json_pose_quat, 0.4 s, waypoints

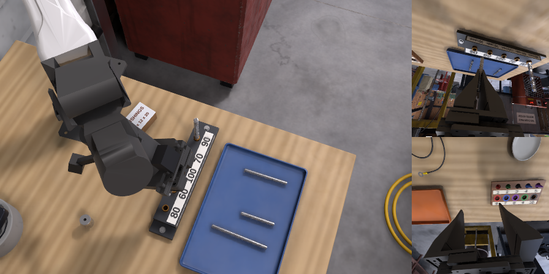R 399 -294 118, -6 1 -100, -8 100 1, 75. L 278 136 84, 57 -1 -82, 1 100 0, 7. Camera 400 -49 723, -12 41 -90, 96 28 0
{"right": {"position": [0.399, -0.294, 0.118], "rotation": [0.030, 0.040, -0.999, -0.005], "gripper": 0.075}, "left": {"position": [0.278, 0.136, 0.084], "rotation": [0.301, 0.007, 0.954, -0.001], "gripper": 0.007}}

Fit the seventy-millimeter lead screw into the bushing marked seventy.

{"left": {"position": [0.280, 0.208, 0.077], "rotation": [0.295, 0.002, 0.955, 0.007], "gripper": 0.000}}
